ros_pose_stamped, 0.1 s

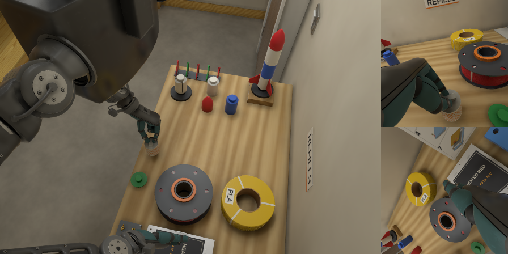R 292 -245 232, -8 98 -20, 45 -14 -88, 30, tips 55 104 75, 26 143 97, 4 154 102, -18 145 97. L 78 -12 99, 17 -34 -92, -89 -45 0, 1, tips 15 -35 125, 16 -56 126, 7 -45 63, -10 -43 56. Base. Camera 441 -443 1026, -23 49 -84, 90 43 0
right_pose: {position: {x: 0.2923, y: -0.2445, z: 0.2319}, orientation: {x: -0.747, y: -0.207, z: -0.117, w: 0.621}}
right_gripper: {position: 0.0296}
right_thumb: {thumb_x: 0.0551, thumb_y: 0.1038, thumb_z: 0.0746}
right_index: {index_x: 0.0263, index_y: 0.1430, index_z: 0.0970}
right_middle: {middle_x: 0.0042, middle_y: 0.1537, middle_z: 0.1016}
right_ring: {ring_x: -0.0175, ring_y: 0.1449, ring_z: 0.0974}
left_pose: {position: {x: 0.0782, y: -0.0122, z: 0.0986}, orientation: {x: 0.836, y: -0.513, z: 0.167, w: 0.102}}
left_gripper: {position: 0.0008}
left_thumb: {thumb_x: 0.0153, thumb_y: -0.0348, thumb_z: 0.1245}
left_index: {index_x: 0.0159, index_y: -0.0564, index_z: 0.1259}
left_middle: {middle_x: 0.0066, middle_y: -0.0447, middle_z: 0.0633}
left_ring: {ring_x: -0.0101, ring_y: -0.0433, ring_z: 0.0561}
base: {forward: 0.0000, left: 0.0000, turn_left: 0.000}

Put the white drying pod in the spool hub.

right_pose: {position: {x: 0.2923, y: -0.2449, z: 0.2320}, orientation: {x: -0.747, y: -0.207, z: -0.118, w: 0.621}}
right_gripper: {position: 0.0294}
right_thumb: {thumb_x: 0.0552, thumb_y: 0.1036, thumb_z: 0.0750}
right_index: {index_x: 0.0257, index_y: 0.1424, index_z: 0.0975}
right_middle: {middle_x: 0.0040, middle_y: 0.1529, middle_z: 0.1018}
right_ring: {ring_x: -0.0174, ring_y: 0.1447, ring_z: 0.0976}
left_pose: {position: {x: 0.1052, y: -0.0290, z: 0.1296}, orientation: {x: 0.825, y: -0.530, z: 0.165, w: 0.106}}
left_gripper: {position: 0.0000}
left_thumb: {thumb_x: 0.0172, thumb_y: -0.0491, thumb_z: 0.1197}
left_index: {index_x: 0.0183, index_y: -0.0418, index_z: 0.1201}
left_middle: {middle_x: 0.0066, middle_y: -0.0447, middle_z: 0.0628}
left_ring: {ring_x: -0.0101, ring_y: -0.0435, ring_z: 0.0560}
base: {forward: -0.0001, left: 0.0001, turn_left: 0.000}
